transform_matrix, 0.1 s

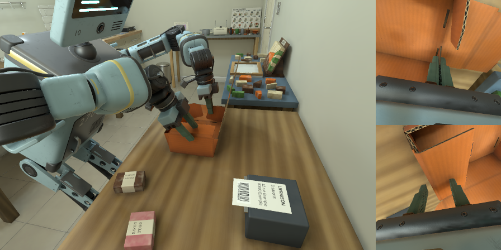R 535 -98 88, 49 21 -85, 5 96 26, 45. L 569 117 56, 18 0 -98, 4 100 0, 2. Base. Camera 660 -635 438, -21 83 -51, 97 22 -5
right matrix: -0.871 0.049 0.488 0.535 0.171 0.963 0.208 -0.098 -0.460 0.264 -0.848 0.088; gripper: 0.045
left matrix: -0.983 0.044 0.179 0.569 0.044 0.999 -0.004 0.117 -0.179 0.004 -0.984 0.056; gripper: 0.002
base: 0.000 0.000 0.000

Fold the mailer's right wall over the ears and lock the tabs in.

right matrix: -0.896 0.043 0.442 0.536 0.265 0.851 0.453 -0.101 -0.357 0.523 -0.774 0.085
left matrix: -0.984 0.044 0.175 0.569 0.044 0.999 -0.002 0.116 -0.175 0.006 -0.985 0.054; gripper: 0.000
